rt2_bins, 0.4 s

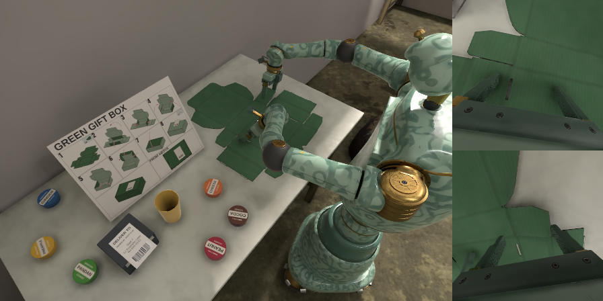R 600 -291 954, 1 10 -99, -14 -99 -10, 91. L 577 -35 919, 56 -7 -82, -13 -99 0, 110. Base. Camera 243 724 1835, 32 -53 -79, -86 -50 -1

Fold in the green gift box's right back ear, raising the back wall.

0 130 146 159 159 124 128 46 128 128 128 128 128 128 0 128 128 128
